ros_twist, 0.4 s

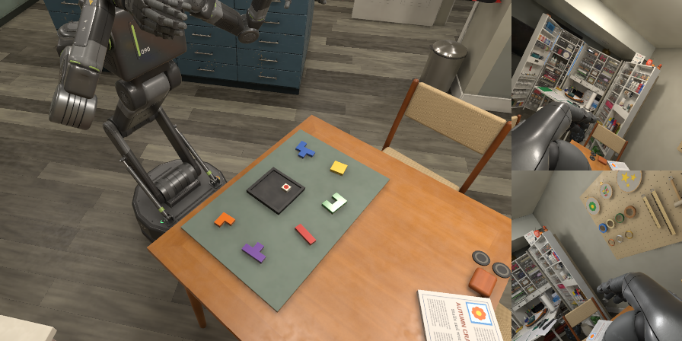R 442 -133 1395, 71 64 -28, 70 -69 18, 96, tips 15 -12 123, 21 106 124, 4 106 125, -13 107 122, -28 104 102. L 425 374 1262, 67 -70 -27, -74 -59 -30, 96, tips 15 12 123, 21 -106 124, 4 -106 125, -13 -107 122, -28 -104 102. Base. Camera 1093 -625 1751, -44 50 -74, 75 66 0

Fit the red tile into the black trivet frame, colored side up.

right_twist: {linear: {x: -0.007, y: 0.001, z: 0.002}, angular: {x: 0.00, y: 0.00, z: 0.00}}
right_gripper: {position: 0.096}
right_thumb: {thumb_x: 0.000, thumb_y: 0.000, thumb_z: 0.000}
right_index: {index_x: 0.000, index_y: 0.000, index_z: 0.000}
right_middle: {middle_x: 0.000, middle_y: 0.000, middle_z: 0.000}
right_ring: {ring_x: 0.000, ring_y: 0.000, ring_z: 0.000}
right_little: {little_x: 0.000, little_y: 0.000, little_z: 0.000}
left_twist: {linear: {x: -0.007, y: 0.001, z: 0.002}, angular: {x: 0.00, y: 0.00, z: 0.00}}
left_gripper: {position: 0.096}
left_thumb: {thumb_x: 0.000, thumb_y: 0.000, thumb_z: 0.000}
left_index: {index_x: 0.000, index_y: 0.000, index_z: 0.000}
left_middle: {middle_x: 0.000, middle_y: 0.000, middle_z: 0.000}
left_ring: {ring_x: 0.000, ring_y: 0.000, ring_z: 0.000}
left_little: {little_x: 0.000, little_y: 0.000, little_z: 0.000}
cmd_vel: {linear: {x: 0.046, y: -0.009}, angular: {z: -0.154}}
